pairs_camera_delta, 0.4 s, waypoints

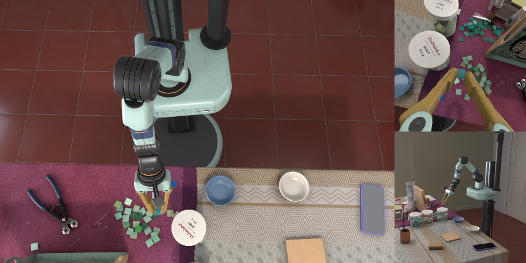R -109 205 844, 3 79 61, -100 4 0, 15. Camera 1006, 0 -32 -95

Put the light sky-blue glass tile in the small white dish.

position x=+155 y=-11 z=-3 rotation rx=-1.6 ry=-5.3 rz=-18.9 grip=-3
